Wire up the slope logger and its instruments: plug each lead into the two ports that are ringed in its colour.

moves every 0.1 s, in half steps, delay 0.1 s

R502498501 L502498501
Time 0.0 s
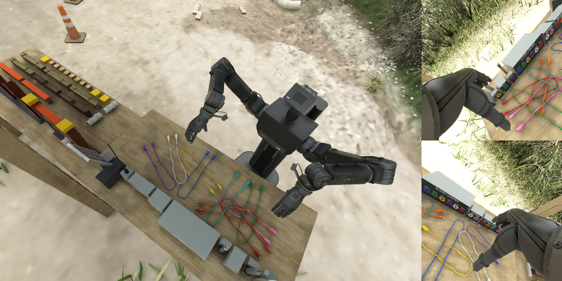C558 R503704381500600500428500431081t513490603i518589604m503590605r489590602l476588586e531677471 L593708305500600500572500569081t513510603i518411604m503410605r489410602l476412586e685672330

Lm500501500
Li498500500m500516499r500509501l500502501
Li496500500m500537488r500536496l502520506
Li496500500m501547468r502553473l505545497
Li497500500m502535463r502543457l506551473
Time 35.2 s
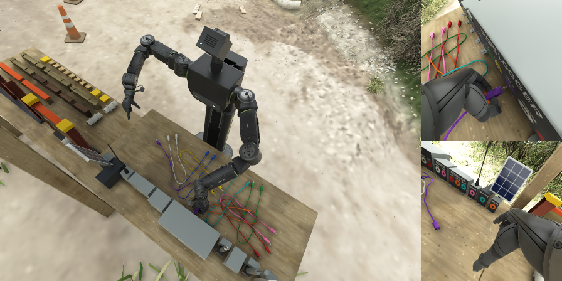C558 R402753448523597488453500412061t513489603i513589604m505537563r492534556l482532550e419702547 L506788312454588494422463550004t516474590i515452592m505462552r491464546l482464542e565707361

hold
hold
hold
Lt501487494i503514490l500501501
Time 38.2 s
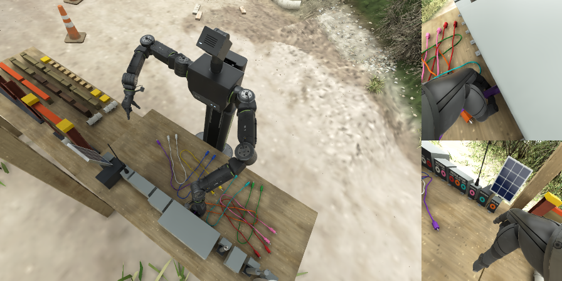C558 R402753448523597488453500412061t513489603i513589604m505537563r492534556l482532550e418702547 L502789309453588493422462550000t513469588i516456594m505461551r491463546l481465543e561708361

Lt505479488i506522479
Lt504485492i504514485m500502503r500501502l501500501
Lt502499500i501499494m500502507r500500504l501501505
L508494499t501508502i499488498m500503508r501502507
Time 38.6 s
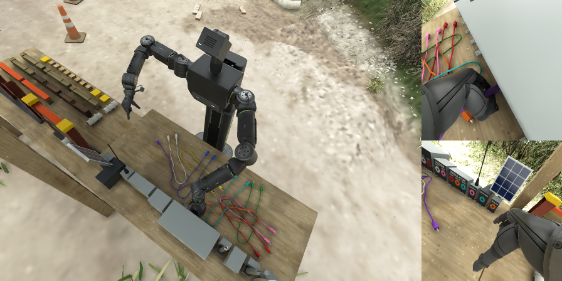C558 R402753448523597488453500412061t513489603i513589604m505537563r492534556l482532550e419703548 L502789309454588494422463550000t514469589i515455594m505462552r491464548l482466544e561707361

Lt501510501i499488497m500501507r500501505l501502505
Lt501509501i499490497m500500506
L503496500t500505500i499495499m500499506r500500502l500501502
L503484503t500501500i500499500m500500502
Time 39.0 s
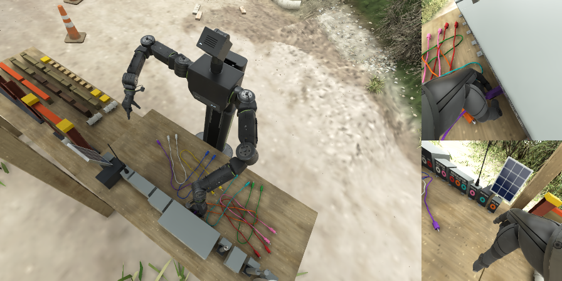C558 R402753448523597488453500412061t513489603i513589604m505537563r492534556l482532550e419703547 L504788309453588493422463550014t515479591i514442590m505464560r491465554l482468549e562707361

L505466510t500499500i500502501m500500503
L514446523r500501501
L524430539500502500500t500502500i500498501m500500501
L526432565498510499500
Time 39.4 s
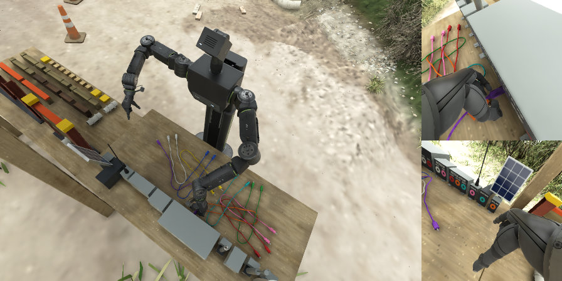C558 R402753448523597488453500412061t513489603i513589604m505537563r492534556l482532550e419703547 L505782312453588493422463550013t515479591i514443592m505464563r492466555l482468550e567703361

Re498500499 L517442587497520497500e560456504
L494462598497534495500e534466503
L472480600495544493500
L453496597494550492500
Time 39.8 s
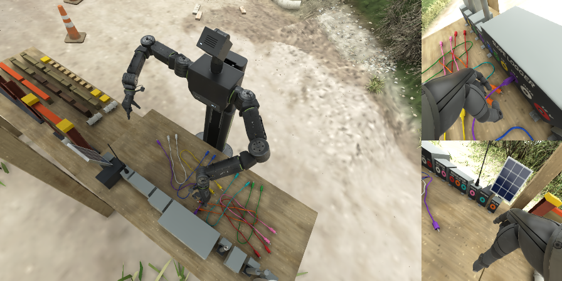C558 R402753448523597488453500412061t513489603i513589604m505537563r492534556l482532550e419703547 L505774325455589498429466562016t514480590i514441592m505464563r492466555l482468550e574697361

L442502595492552493500
L440506594492552493500e466496497
L437506594493552496500e460496497
L438506592493552496500e454496498
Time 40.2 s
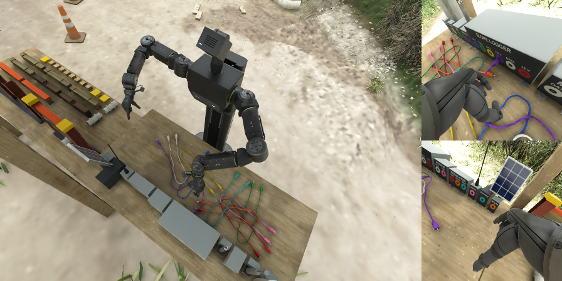C558 R402753448523597488453500412061t513489603i513589604m505537563r492534556l482532550e419703547 L495775340459591506448471580016t514480590i514441592m505464563r492466555l482468550e570697361

L438506592491552498500e450502499
Re497494497 L438506592491552498500e448502499
L438508592490552499500e446502501
L438506592490552499500
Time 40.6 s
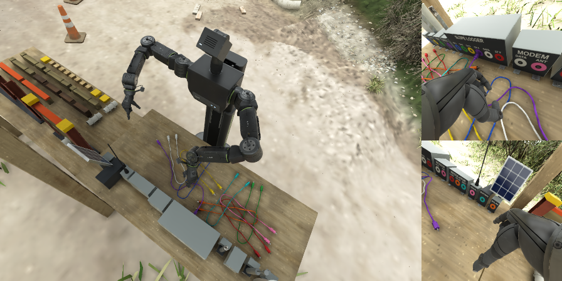C558 R402753448523597488453500412061t513489603i513589604m505537563r492534556l482532550e419703547 L485776355463592513472476593016t514480590i514441592m505464563r492466555l482468550e562697361

L440506594490552499500
L440506591489552501500
L438506592490552502500e440508509
L440506591490552502500e438508510
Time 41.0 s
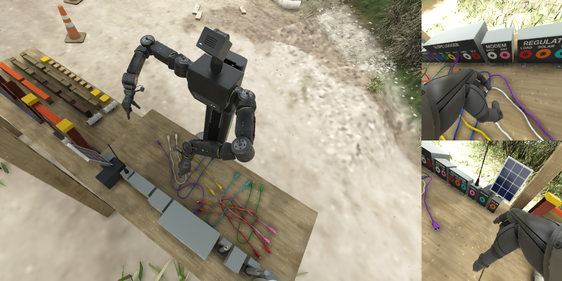C558 R402753448523597488453500412061t513489603i513589604m505537563r492534556l482532550e419703547 L475777369468593517500482598016t514480590i514441592m505464563r492466555l482468550e552698361

L438506592490552502500e433506513
L440506591492552503500e433506516
L438506592490552505500e435510520
L440506591492552506500e436508522
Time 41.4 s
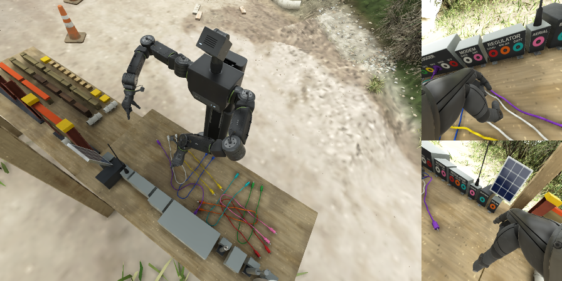C558 R402753448523597488453500412061t513489603i513589604m505537563r492534556l482532550e419703547 L466779381472594520524487596016t515480590i514441592m505464563r492466555l482468550e544698363

L440506591492552506500e438508523
L440506591492552506500e438510526
L438506592492552506500e442524527
L438506592493552508500e456544523
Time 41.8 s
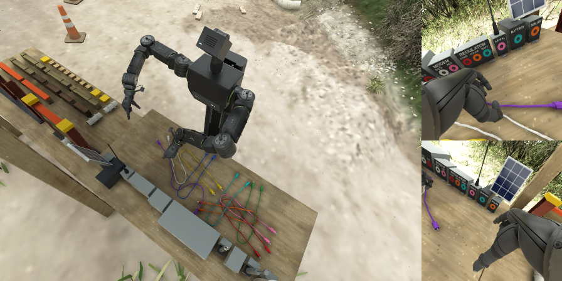C558 R402753448523597488453500412061t513489603i513589604m505537563r492534556l482532550e419702547 L455780397476594524554493584016t515480590i514441592m505464563r492466555l482468550e532700368

L440504591492552509500e465556522
L447504579495546509500e468548522
L455502567495538509500
L467502551498530506500
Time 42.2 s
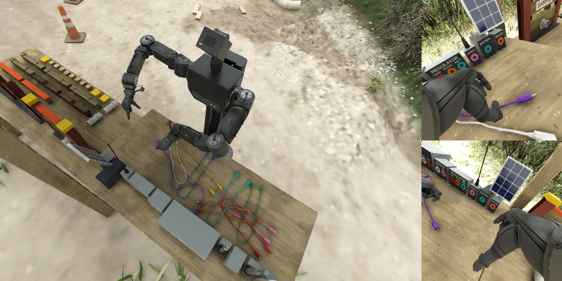C558 R402753448523597488453500412061t513489603i513589604m505537563r492534556l482532550e419703547 L446781411479594526574498567016t515480590i514441592m505464563r492466555l482468550e526707371

L477502538498522506500
L487500524
hold
hold
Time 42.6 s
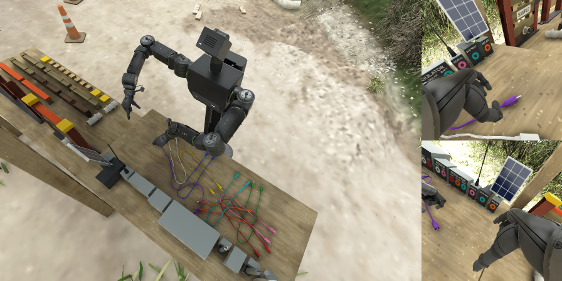C558 R402753448523597488453500412061t513489603i513589604m505537563r492534556l482532550e419703547 L442781415479594527580500560016t515480590i514441592m505464563r492466555l482468550e523709373

L502498501500502500500
hold
hold
hold
L498508506t499503500i499497500
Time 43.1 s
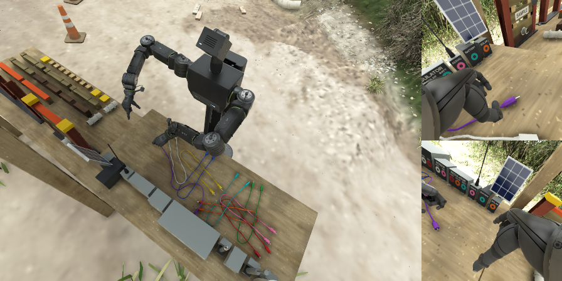C558 R402753448523597488453500412061t513489603i513589604m505537563r492534556l482532550e419703547 L442781416480594527581500559016t515480590i514441592m505464563r492466555l482468550e523709373

L493518515502500501500
L483538525503500503500
L480552533
L485554527
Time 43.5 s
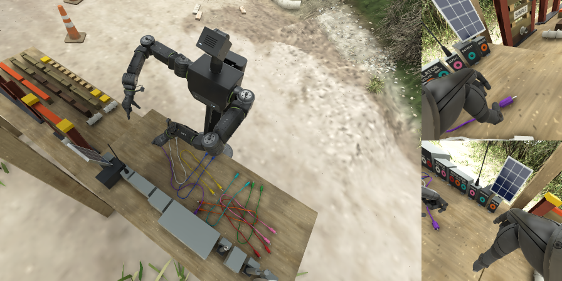C558 R402753448523597488453500412061t513489603i513589604m505537563r492534556l482532550e419703547 L440786419479594528581500559020t514483590i514438592m505464563r492466555l482468550e521713375

L491548516502500501500
L499540507e502544513
L502536501e508542509
L503528500e509536508
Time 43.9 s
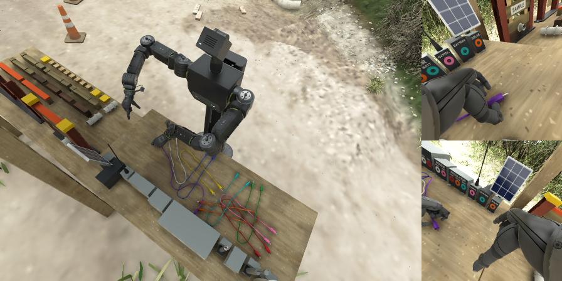C558 R402753448523597488453500412061t513489603i513589604m505537563r492534556l482532550e419703547 L438793421479593529581500559020t514483590i514438592m505464563r492466555l482468550e520721378

L503520500
L503512500
hold
hold
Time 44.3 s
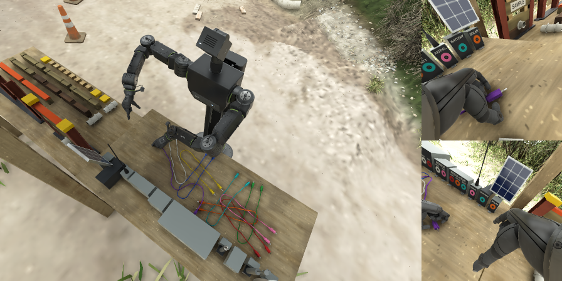C558 R402753448523597488453500412061t513489603i513589604m505537563r492534556l482532550e419703547 L438796421479593529581500559020t514483590i514438592m505464563r492466555l482468550e521724379

hold
Lt500497500i500503500
Lt501495500i501506500
hold
